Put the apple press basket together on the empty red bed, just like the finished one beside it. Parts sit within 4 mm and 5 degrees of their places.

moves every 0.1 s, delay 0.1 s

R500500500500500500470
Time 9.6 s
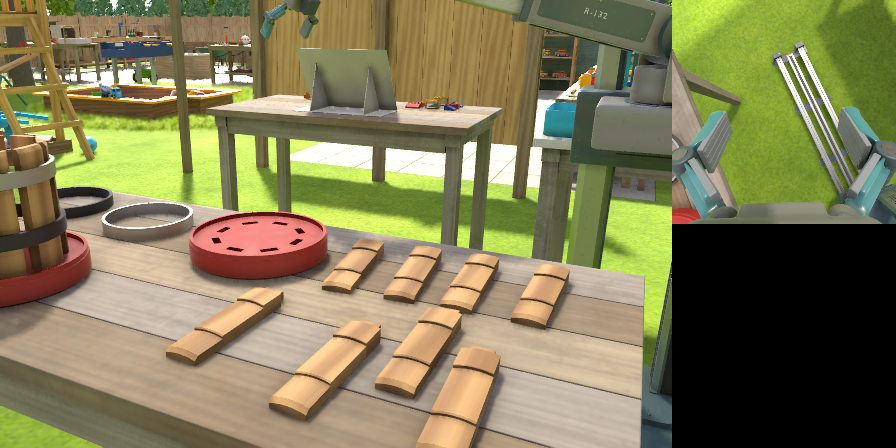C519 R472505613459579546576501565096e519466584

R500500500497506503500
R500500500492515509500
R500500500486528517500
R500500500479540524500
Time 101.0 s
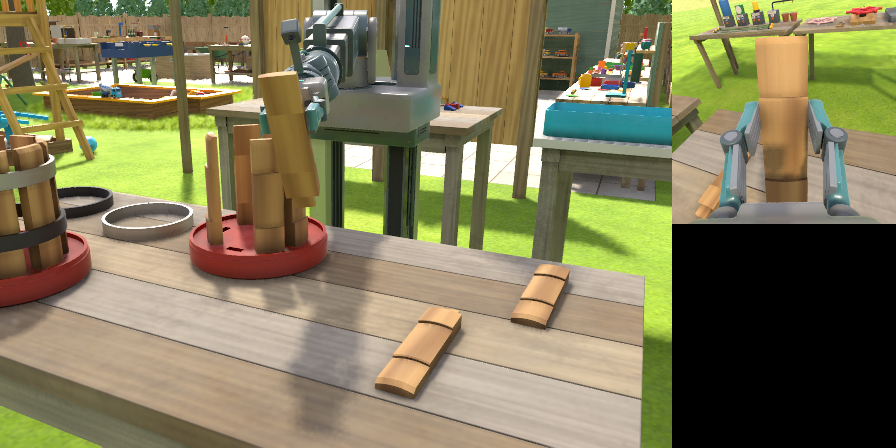C519 R481523438496506400401510505043e487517520

R439472513488483500500
R439476518489482500500
R440482523489481500500
R441488527490481500500
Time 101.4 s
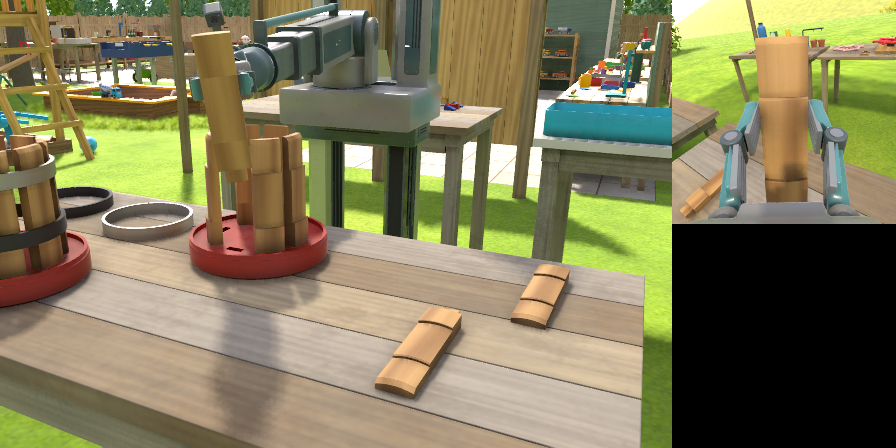C519 R460515444517493402402509482043e459516523

R443497532491480500500
R446505536492479500500
R452514541492478500500
R458521545493478500500
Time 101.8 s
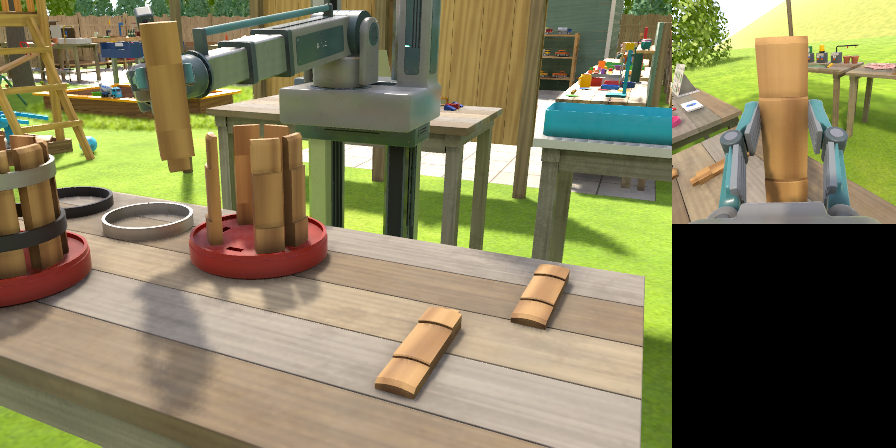C519 R441515455540483410409506459043e431522528

R468528550493478500500
R478532554494478500500
R489535556494478499500
R498535558495479499500
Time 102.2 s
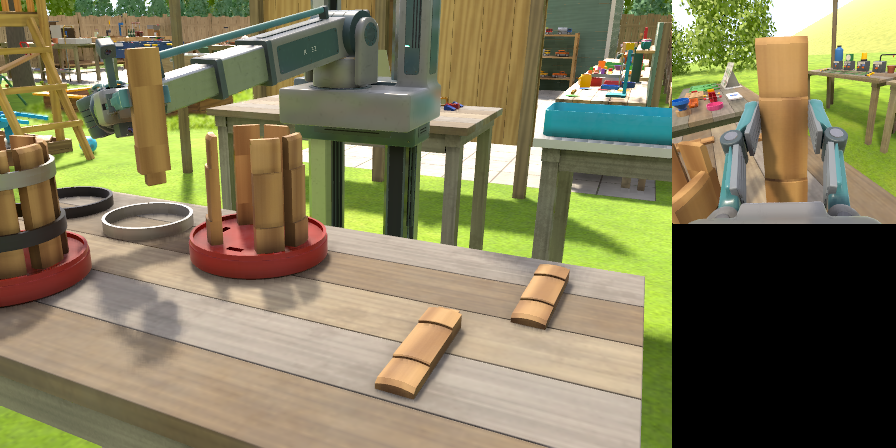C519 R432526473561477424423503437043e412534536

R508536558495479499500
R516535557496478499500
R524534552497477499500
R530532545498477499500
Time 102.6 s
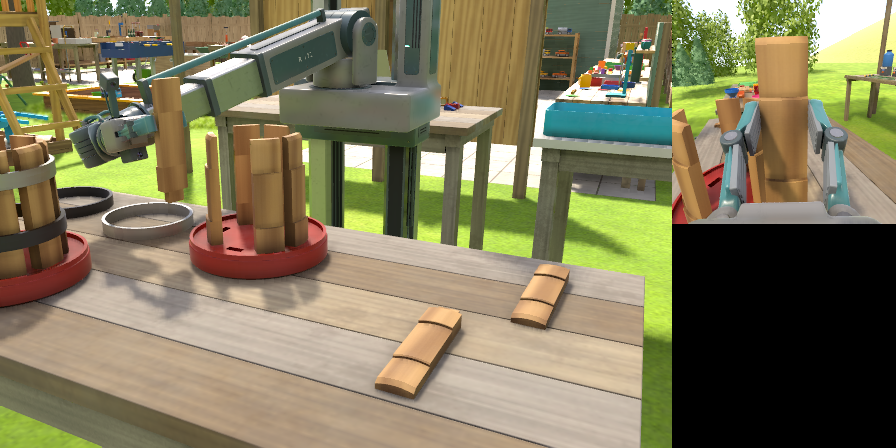C519 R435538493577472443441500419043e407547543

R533527531499481499500
R533522516499486500500
R530519502
R524518495
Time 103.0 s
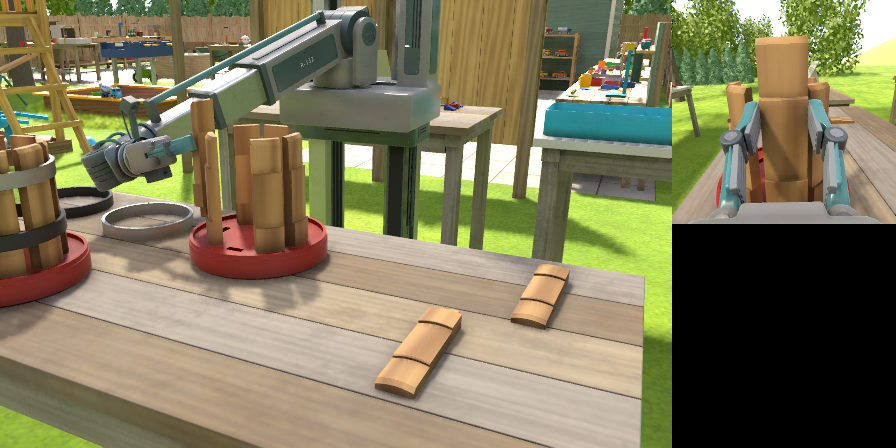C519 R446546501586471458456500410043e412554543

R516513495
R507507497
hold
hold
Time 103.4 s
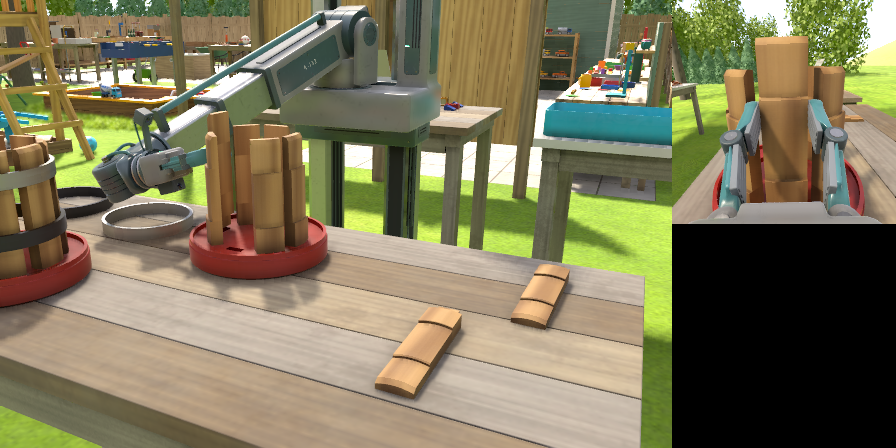C519 R450549500587471459457499410043e415557541

R501502499
R501504499
R501506499
R501507499
R500509500
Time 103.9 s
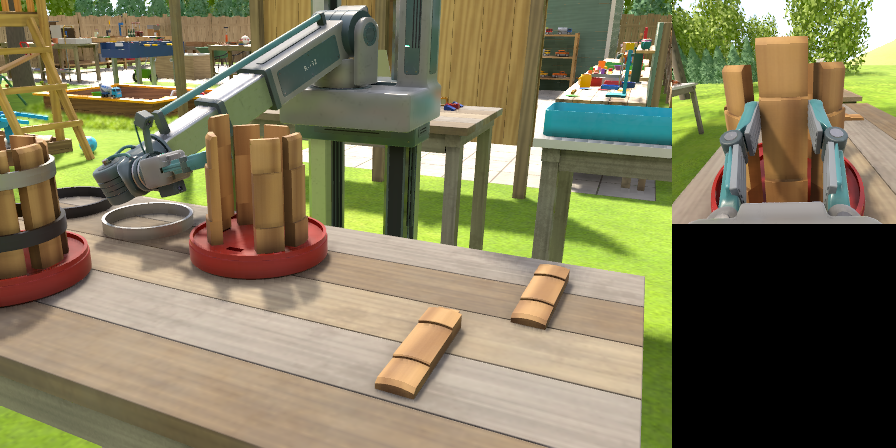C519 R450551499587471459457499410043e415559541

R500511500
R500512500
R500511500
R500508500
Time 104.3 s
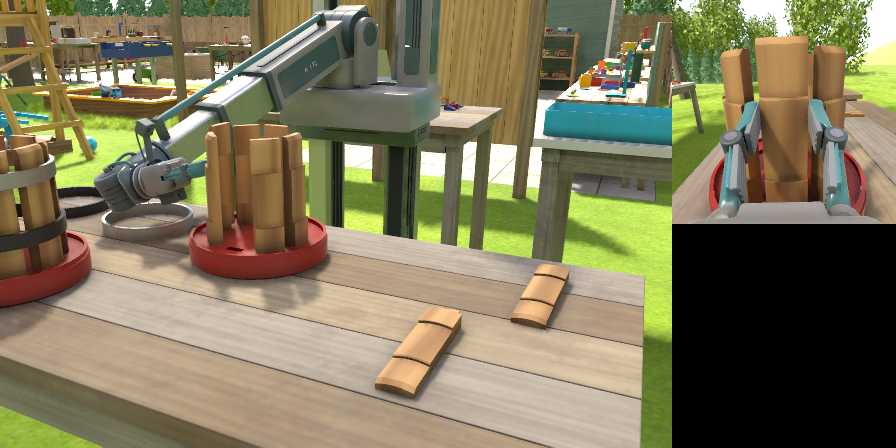C519 R450555500586471459457499410043e415562541

hold
hold
hold
R501501500501499500510
R501501500501499500506
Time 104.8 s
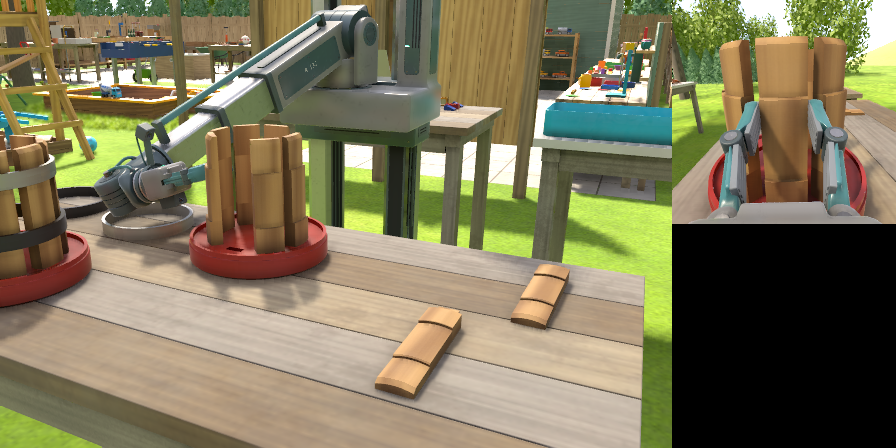C519 R450556499586471459457500410043e415563541

hold
R500501500500500500500
hold
hold
hold
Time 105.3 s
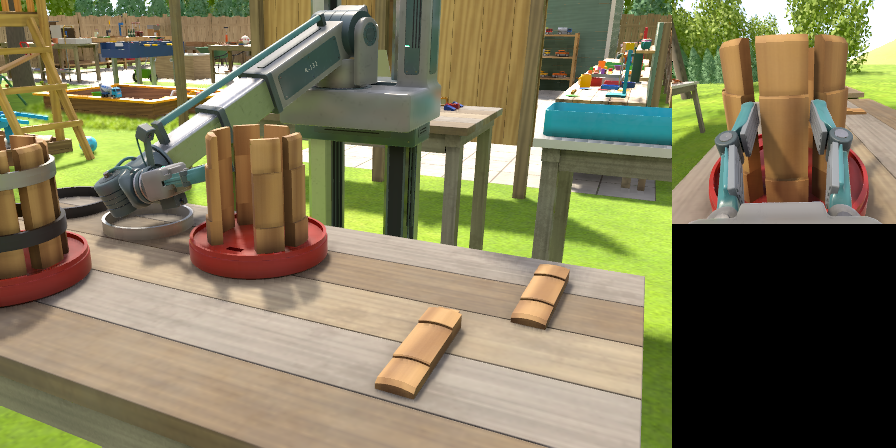C519 R450556500587471459457500409049e415563541

hold
R488494505
R477488511500501500517
R470478515503506499500
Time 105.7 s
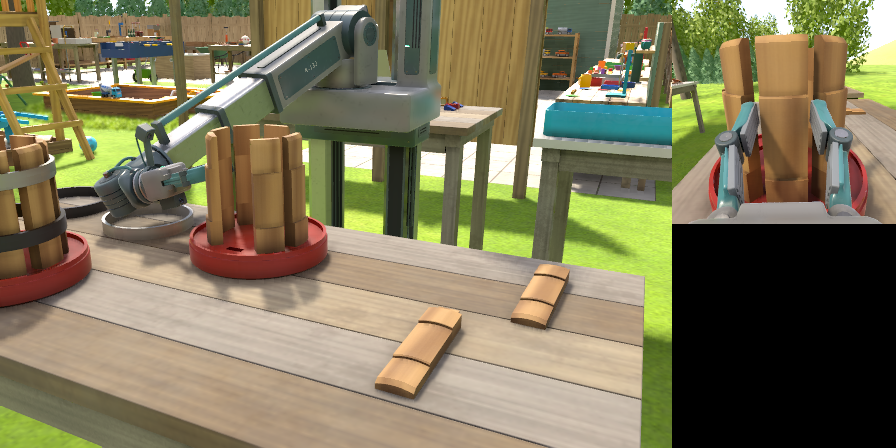C519 R448555500587471459457500410049e413562542

R473471516505512499500
R485461512508518498500
R497453508509521498500
R513448501509522498500
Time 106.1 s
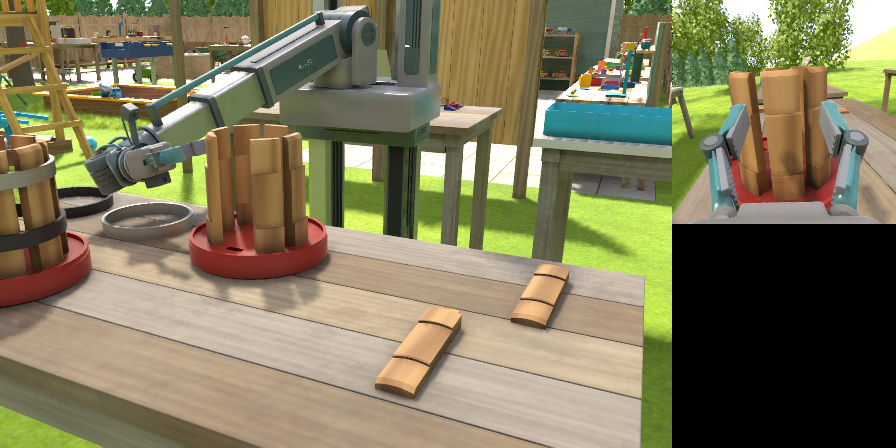C519 R440545505579473445445506417066e413549555

R525447494508522498500
R536451486507522498500
R544457479507521498500
R550464475507520499500
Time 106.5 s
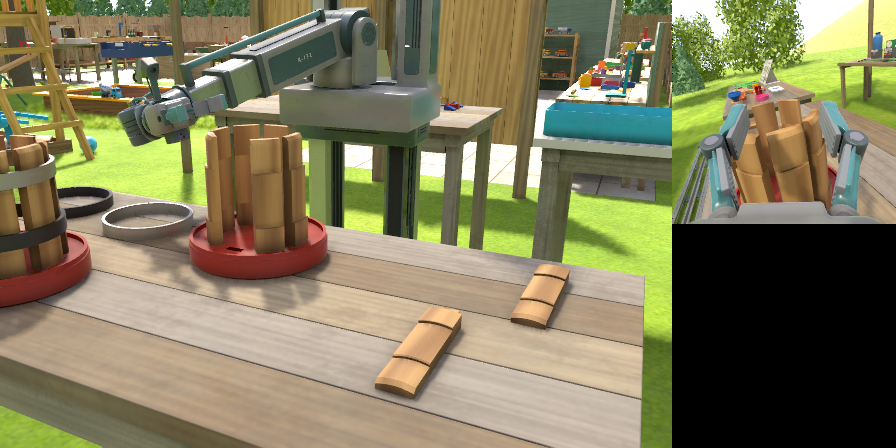C519 R449527502562478425426515435066e432532564

R553471472507519499500
R556479470507519499500
R558486469507519499500
R560495468509519499500
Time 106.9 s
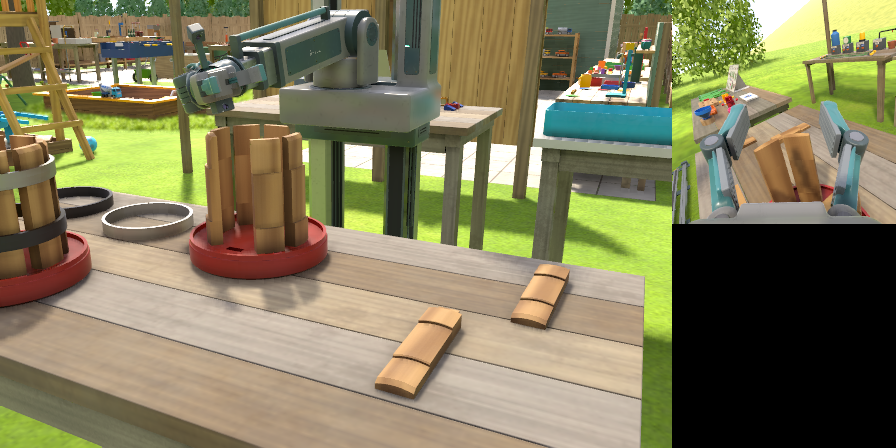C519 R467517493543485411413520454066e458521564

R560503469510518500500
R560512469511517500500
R559518469512516501500
R558523470513515501500
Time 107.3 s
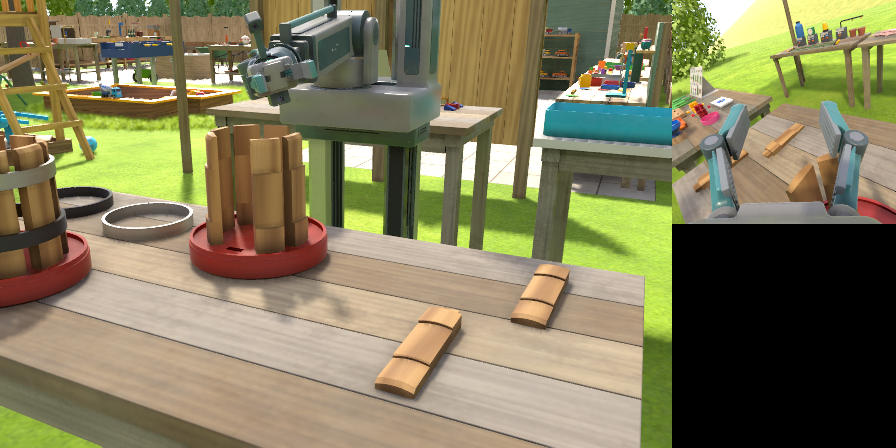C519 R487518482523495403406525476066e483517561

R558527471513514502500
R557529473513514502500
R556532475513513503500
R556533477514513502500
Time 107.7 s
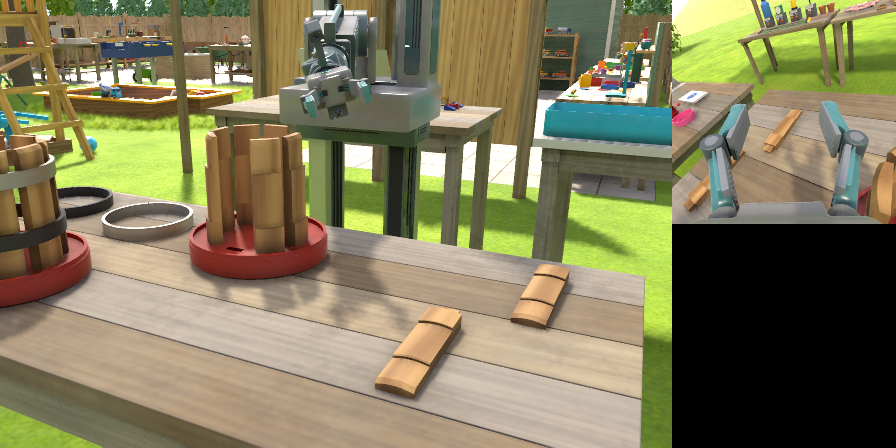C519 R507527472506511401403525497066e506518552

R556535478514513502500
R556537478516512501500
R555537478517511501500
R554537478519510500500
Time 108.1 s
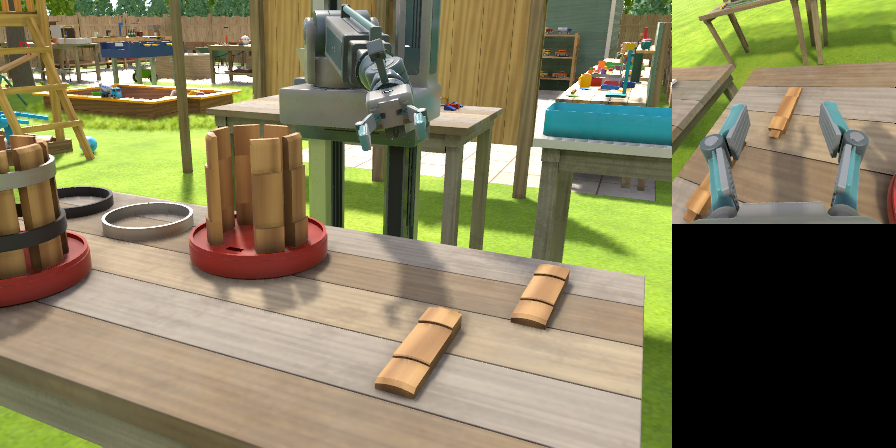C519 R526539464491527404404522516066e529520541

R554537478520509499500
R553537478521508498500
R551536478522507497500
R548534479523506496500
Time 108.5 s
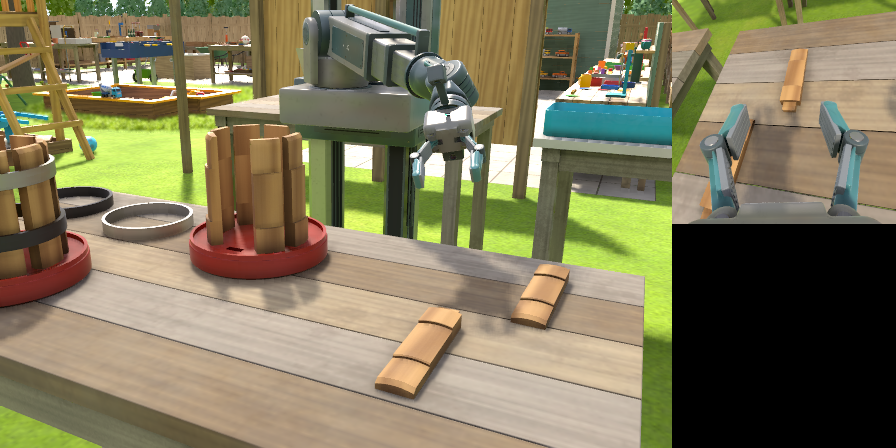C519 R544551457481548415407518531066e549521527

R545532479524506496500
R542530480524505496500
R538528481524504496500
R534526483523503495500
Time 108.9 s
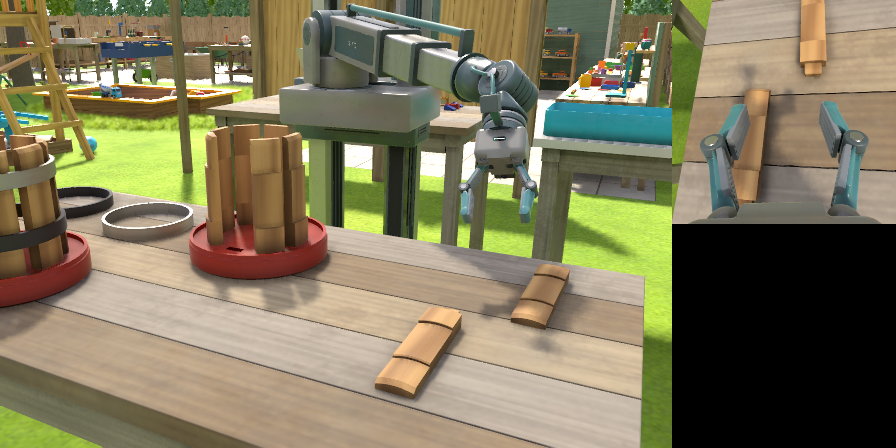C519 R559563449478571433410512541066e564520508

R529526485523503495500
R523525487522503495500
R518524489521503495500
R511521492518502496500
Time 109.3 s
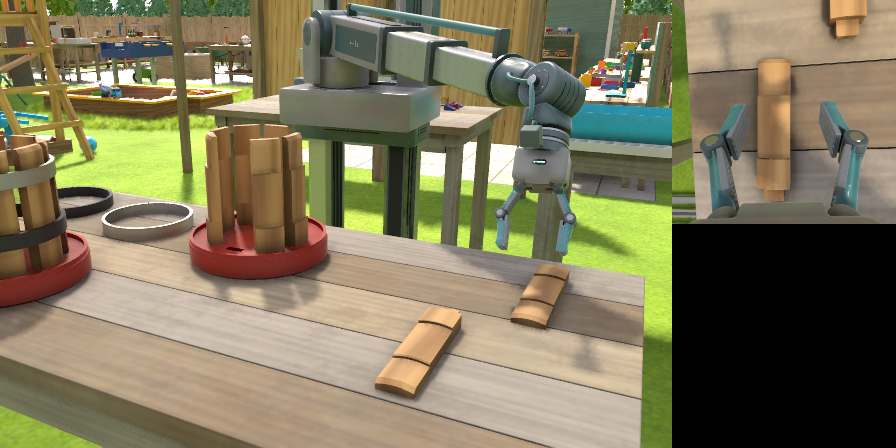C519 R569571444481587455412505547066e571520491

R506517494514502497500
R503511497509501498500
hold
hold
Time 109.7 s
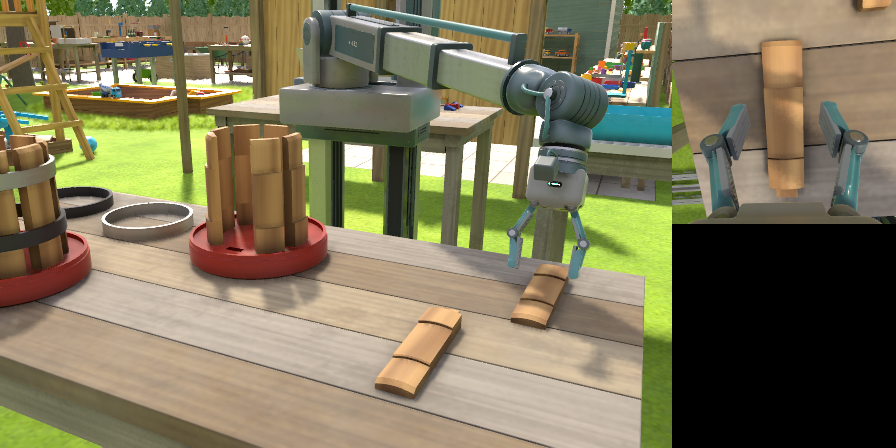C519 R572577442483594470413500549066e572521483

hold
hold
R499510498
R498520497
R497524496
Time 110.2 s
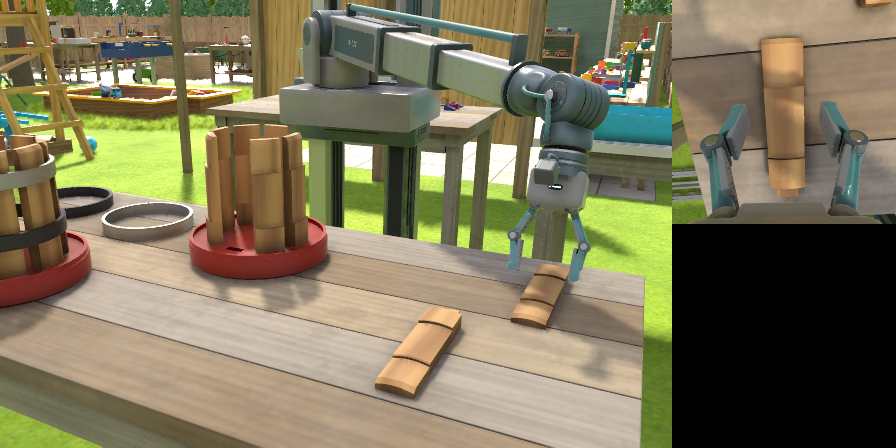C519 R572579442483594470413500549066e572524482

R498521497
R499512498
hold
hold
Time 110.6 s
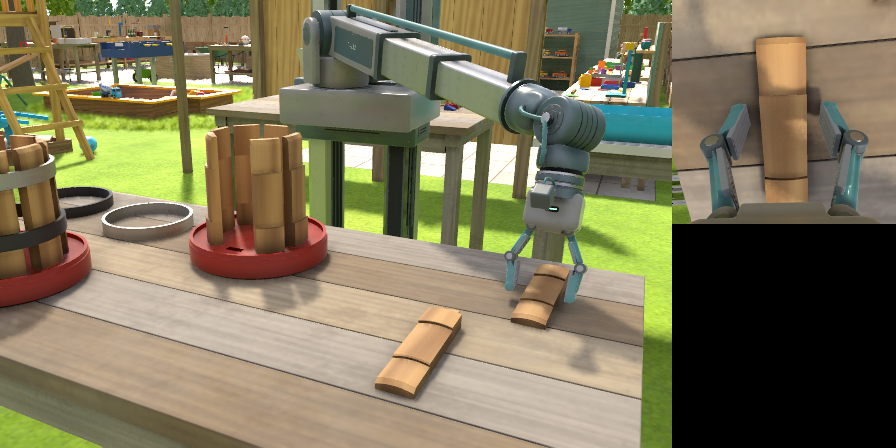C519 R571585441483594470413500549066e571529481

hold
R500500500500500500460
R500500500500500500460
R500500500500500500460
R500500500500500500460
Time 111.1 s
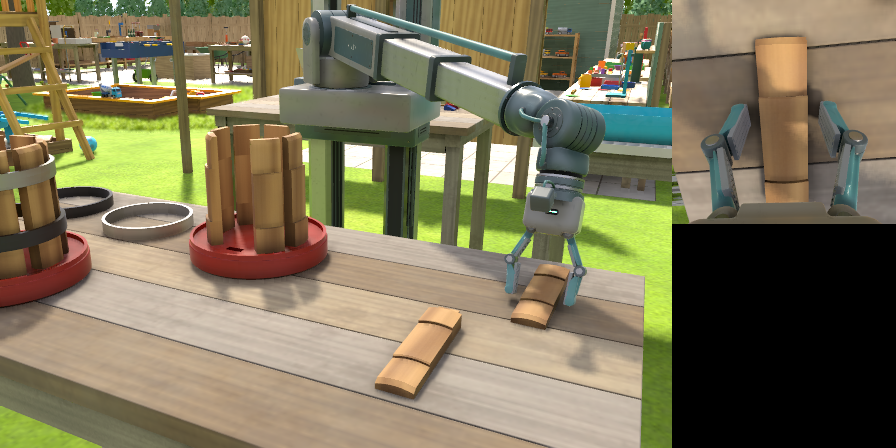C519 R571585441483594470413500549057e571529481

R500500500500500500460
R500500500500500500490
R500498500500500500490
R500488500500500500490
